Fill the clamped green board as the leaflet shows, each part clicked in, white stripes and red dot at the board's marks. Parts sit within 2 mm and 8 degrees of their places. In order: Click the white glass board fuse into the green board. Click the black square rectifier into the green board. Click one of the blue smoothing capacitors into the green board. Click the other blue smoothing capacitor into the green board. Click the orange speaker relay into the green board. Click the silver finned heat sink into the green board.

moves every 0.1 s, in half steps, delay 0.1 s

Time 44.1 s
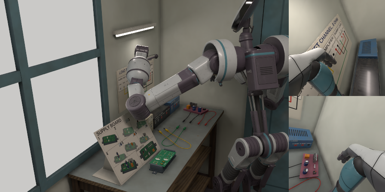C518 R631656797499600501476499597119t521486652i530630654m506630655e719678746 L490637755500600500524500403119t521513652i530370654m506370654e487641632

hold
B498501503
B492504511
B484508524
B474513537
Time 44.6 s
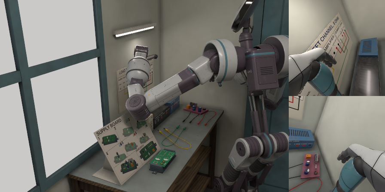C518 R627657795499600500473500596119t521486652i530630654m506630655e716678745 L486637748499600499527499404119t521513652i530370654m506370654e487641624

B466517548
B458520558
B452522567
B447524574
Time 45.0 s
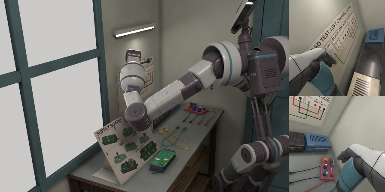C518 R605656776499600500461500592119t521486652i530630654m506630655e702678740 L471637712500600500539500408119t521513652i530370654m506370654e488641596

B444525579
B441526583
B439526585
B440526584
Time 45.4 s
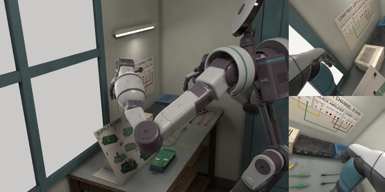C518 R574656739500600500441500581119t521486652i530630654m506630655e678678726 L458637647500600500558500419119t521513652i530370654m506370654e499641539

B442526582
B445525578
B449523572
B454521564
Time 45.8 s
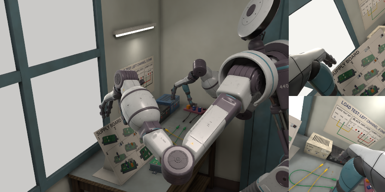C518 R552656695500600501425499566119t521486652i530630654m506630655e656678706 L460637579500600500575500434119t521513652i530370654m506370654e525641483

B461518555
B469515544
B477511533
B486507521
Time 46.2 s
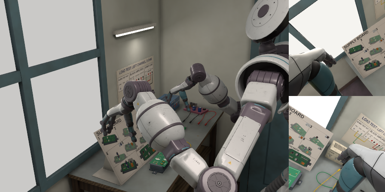C518 R544656662499600501415499553119t521486652i530630654m506630655e642678687 L471637534500600500584501446119t521514652i530370654m506370654e554641444

hold
hold
hold
hold
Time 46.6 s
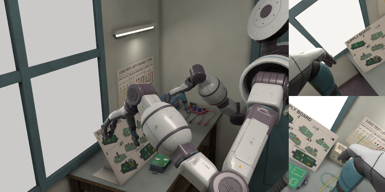C518 R543656660499600500415499552119t521486652i530630654m506630655e641678685 L472637530500600500585500448119t521514652i530370654m506370654e557641441

hold
hold
hold
hold
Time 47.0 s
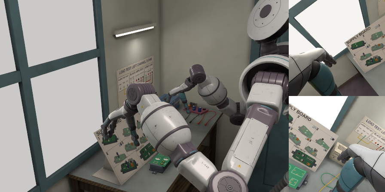C518 R543656660499600500415499552119t521486652i530630654m506630655e641678685 L472637530500600500585500448119t521514652i530370654m506370654e556641441

hold
Ri499500500m500498500
Ri497500500m500476498
Ri494500500m500446482
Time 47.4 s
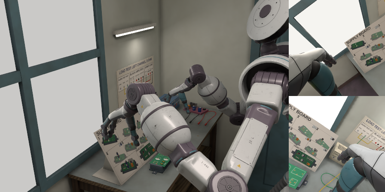C518 R543656660499600500415499552119t521486652i529630654m506628654e641678685 L472637530500600500585500448119t521514652i530370654m506370654e556641441

Ri493500499m502435454
Rm503455449
Rm502482466
hold
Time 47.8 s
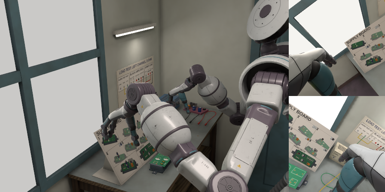C518 R543656660499600500415499552085t521486652i522626654m508557605e641678685 L472637530500600500585500448119t521514652i530370654m506370654e556641441

Rm500498492
Ri500499500m500499494
R505502512t500503501i500496501
R513506533500502500500t500507501i500494500
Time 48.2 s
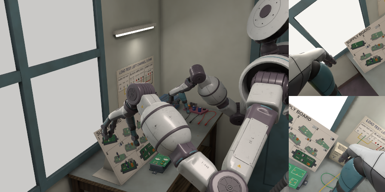C518 R543656660499600500415499552082t521486652i522622655m508554594e641678685 L472637530500600500585500448119t521514652i530370654m506370654e556641441

R525512562500508500500t500510501i499494499
R537516586500514500500t500510501i500493499
R542518603500522500500t500510500i500492499
R545520607500530500500t500510500i500491500
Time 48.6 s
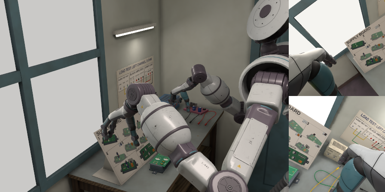C518 R548658673499600500418499557065t522498654i522613655m508554593e650678688 L472637530500600500585500448119t521514652i530370654m506370654e556641441

R544522609500534500500t500510499i500490495
R544524609500536500500t500509499i501490490e564494517
R544524609502536501500t500509493i502491485
R545524607502536499500t501511486i502492486
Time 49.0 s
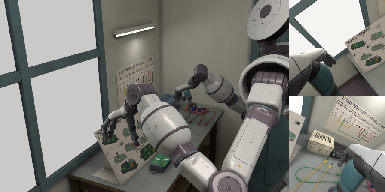C518 R556663695499600499434500575044t522511652i523598647m508554593e663677692 L472637530500600500585500448119t521514652i530370654m506370654e556641441

R545528607501536498500t502510483i502492491
R543526607501536498500t502506487i502491496
R545528607502534499500t501506493i502490499
R545528607502534499500t500508498i501490500e537492509
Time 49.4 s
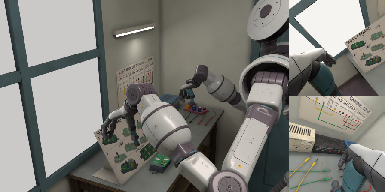C518 R566668720499600499456500590025t524524634i526585635m508554593e674676694 L472637530500600500585500448119t521514652i530370654m506370654e556641441

R545530607502536501500t500510500i500496501e533492510
R543530607502536501500i500495500
R544532605502534499500t500507500i500496500
R542532604502534499500t500508500
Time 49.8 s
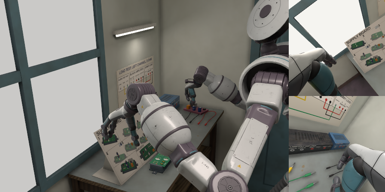C518 R574673739499600499476501597012t524534634i526578635m508554593e679675695 L472637530500600500585500448119t521514652i530370654m506370654e556641441

R544532605502536499500t500499499i500497499m500500499
R544534605502536499500t501504497i502491497m500500497e503490509
R542534604502536499500t500499500i500499500m500501500e498488512
R542536604502534499500t500502501i500502501m500500501
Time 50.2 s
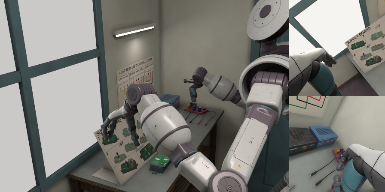C518 R582679760499600499501501600004t525539632i527571634m508554591e680674697 L472637530500600500585500448119t521514652i530370654m506370654e556641441

R542538604502534499500t500500501i500502501
R542538603502534499500t500502500i500502500
R540536604502536499500i499501500
R540540602502536499500e473482519
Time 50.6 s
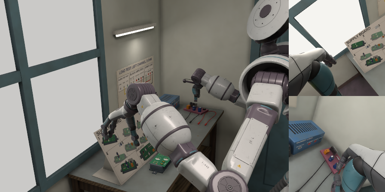C518 R591687781500600499524501597004t525540633i527575635m508554593e678672699 L472637530500600500585500448119t521514652i530370654m506370654e556641441

R540542602502534499500
R540544602502534499500
R538546597502530499500
R537548593502524499500
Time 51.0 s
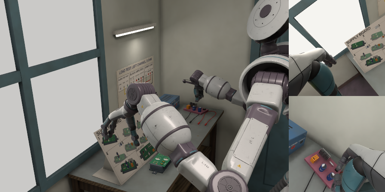C518 R600696805500600499549501587004t525541633i527575635m508554593e669667704 L472637530500600500585500448119t521514652i530370654m506370654e556641441

R531550578502516499500
R522548559
R512536535
hold
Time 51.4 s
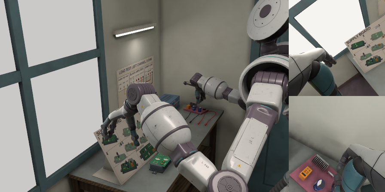C518 R605705817500600498555501583004t525541633i527575635m508554593e664663707 L472637530500600500585500448119t521514652i530370654m506370654e556641441

hold
hold
hold
hold
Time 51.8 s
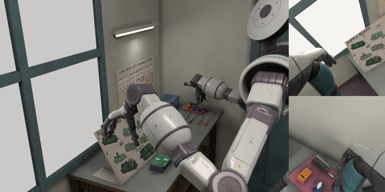C518 R605705818500600500555500583004t525541633i527575635m508554593e664663707 L472637530500600500585500448119t521514652i530370654m506370654e556641441

R499504502
R498514506
R497528510
R498542508502502501500
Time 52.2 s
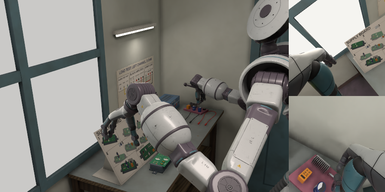C518 R605708819500600500555500583004t525541633i527575635m508554593e663663707 L472637530500600500585500448119t521514652i530370654m506370654e556641441

R499548502
R501542498
R501530498
R500516500
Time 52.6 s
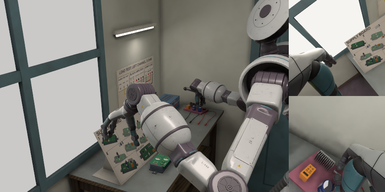C518 R605716819500600500556500583004t525541633i527575635m508554593e662664706 L472637530500600500585500448119t521514652i530370654m506370654e556641441

hold
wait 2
R500500500500502500500t500502500i500501500
R500500500500508500500t500505500
R498500499500516500500
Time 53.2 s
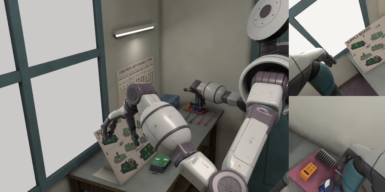C518 R605717819500600500556500583003t525541633i527575635m508554593e662664705 L472637530500600500585500448119t521514652i530370654m506370654e556641441

R498498499500522500500t500504500
R498498499500526500500t500503500
R499500498501526498500
R499500498501518498500t500503500
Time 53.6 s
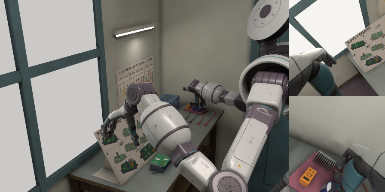C518 R605717819499600500567500574000t525546633i527576635m508554593e656663706 L472637530500600500585500448119t521514652i530370654m506370654e556641441

hold
Rt500503500
R500496500t500500499i500499500
R499478502t500501498i500497499m500500498e508492509
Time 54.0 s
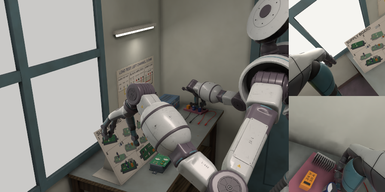C518 R604717819500600501573500569000t525548634i527576635m508554593e653662706 L472637530500600500585500448119t521514652i530370654m506370654e556641441

R500454500t500503497i501495498m500499496
R494428486500498500500t500504498
R486422464498494501500m500500496
R472436433498484501500t499497502i499502502m500501504
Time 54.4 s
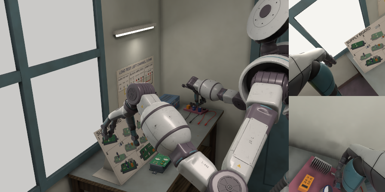C518 R604707817500600501572499569000t525552631i528571633m508553589e657662707 L472637530500600500585500448119t521514652i530370654m506370654e556641441

R462462409498472499500t500499502i500499502
R455486393498464499500t500500502i500497502
R454492390498460499500t500502501i500496501e555544462
R454498390498458501500i501495500e554536466
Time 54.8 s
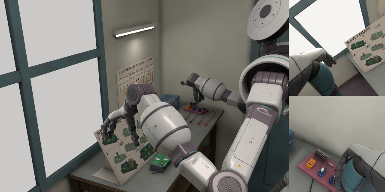C518 R597699802500600501560499580000t524550633i527571635m508554593e664669701 L472637530500600500585500448119t521514652i530370654m506370654e556641441

R454502390498456501500t500501499i500498499
R454502390496456501500t500503498i500496498m500500498
R452502388496456499500t500503499i500498499m500499496
R452500389498458501500t500502499e535520475
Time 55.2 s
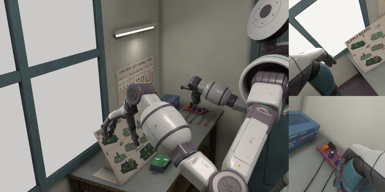C518 R589699779500600501534499594000t524551633i527568636m508554593e674676695 L472637530500600500585500448119t521514652i530370654m506370654e556641441

R452502389498458501500i500498499m500500496
R454500390498458501500
R454502388498456501500m500501497
R452500389498456501500e522510484
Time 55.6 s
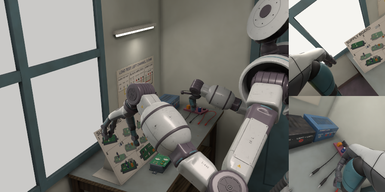C518 R578699754500600501502499600000t524551633i527568636m508554587e682680688 L472637530500600500585500448119t521514652i530370654m506370654e556641441

R454502390498456501500e518508489
R452500389498456501500i500499499e512508489
R452504388498456501500e506510487
R450498389498456501500e501506490
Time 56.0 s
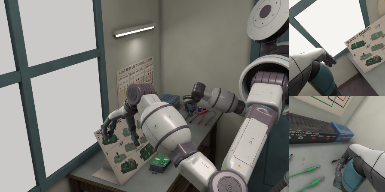C518 R569699732500600501472499596000t524551633i527568636m508555586e685682686 L472637530500600500585500448119t521514652i530370654m506370654e556641441

R452500389498456501500t500501499e497506491
R452500388498456501500e492506491
R452502388498456499500e488506492
R452500389498456501500e481506492
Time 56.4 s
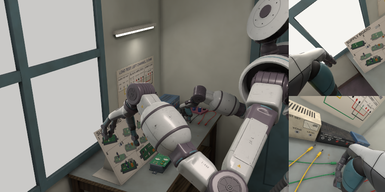C518 R561699713500600501448499586000t524551633i527568635m508555586e684683685 L472637530500600500585500448119t521514652i530370654m506370654e556641441

R450498389498456501500e477506493
R452502388498458501500e473508492
R450498387498458501500e467508490
R452500388498464501500e459512484
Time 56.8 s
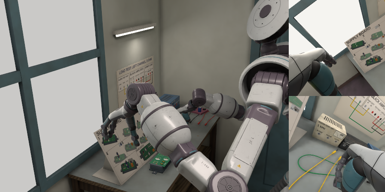C518 R552699691500600501426499567000t524551633i527568635m508555586e680684684 L472637530500600499585500448119t521514652i530370654m506370654e556641441

R452500388498472501500e449516474
R453502386e441522461
R452498388498494499500
R452498388500498500500
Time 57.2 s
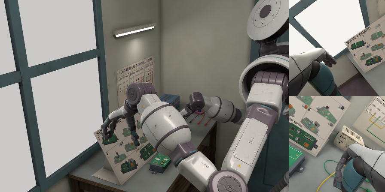C518 R543699668500600500414500552000t524551633i527568635m508555586e670687679 L472637530500600499585500448119t521514652i530370654m506370654e556641441

R452500388
R452500388
R454498388e429516437
R454498388e431512438
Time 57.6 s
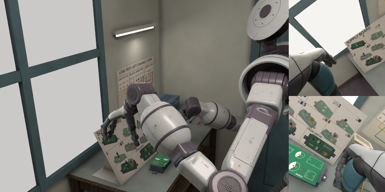C518 R533699643500600500414500551000t524551633i527568635m508555586e652693663 L472637530500600499585500448119t521514652i530370654m506370654e556641441

R454500390e434510436
R454504388t500502500i500498499e437508431
R456508391e441506432
R459514400e452504438
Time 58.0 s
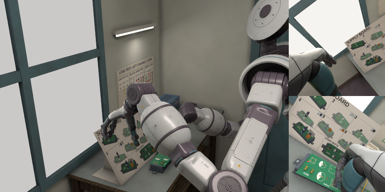C518 R524700621500600500414500551000t524551633i527568635m508555586e639695649 L472637530500600499585500448119t521514652i530370654m506370654e556641441

R465526414
R478534448
R491540474
R497528495
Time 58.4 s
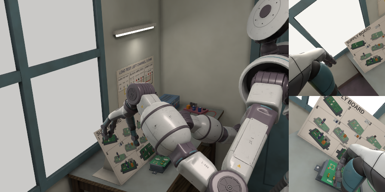C518 R518705606501600500414500551000t524552633i527568635m508555586e635696641 L472637530500600500585500448119t521514652i530370654m506370654e556641441

R500512500
hold
Rt500501499
hold
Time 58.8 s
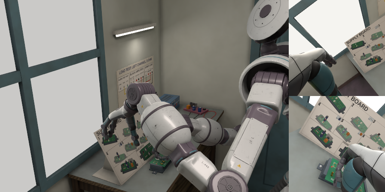C518 R518708606500600500414500551000t524552633i527568635m508555586e636696641 L472637530500600500585500448119t521514652i530370654m506370654e556641441

R501488502t500500499i500500499
R502468507t500495500i500503500m500500503
R510452528t500491500i499507500m500498505
R524452559t500490500i499507500m500499505e511492545
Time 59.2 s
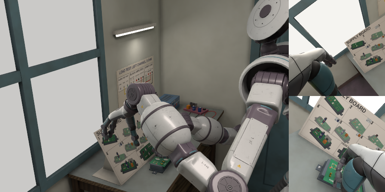C518 R518704607500600500414500551000t524549633i527570635m508554588e635696641 L472637530500600500585500448119t521514652i530370654m506370654e556641441

R538464591t500494500m500500503e532492566
R544478609m500501502e549494573
R547492614m500501502e560496570
R546498612e565494570
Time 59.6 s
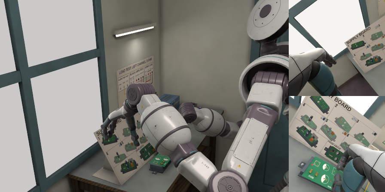C518 R526698625500600500414500551004t524541633i526576635m509554592e641694652 L472637530500600500585500448119t521514652i530370654m506370654e556641441

R546498610e567488568
R546500612e570486565
R547502614e571482563
R546502612e571480561
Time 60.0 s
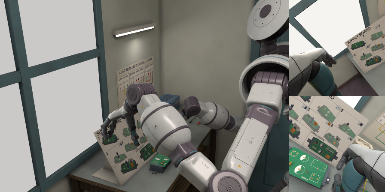C518 R536697650500600500414500551004t524541633i526576635m509554593e658691669 L472637530500600500585500448119t521514652i530370654m506370654e556641441

R546500612500502500500e570476559
R546502612500504500500e569476554
R548500612500512500500e564478544
R548500611500522500500e555482531
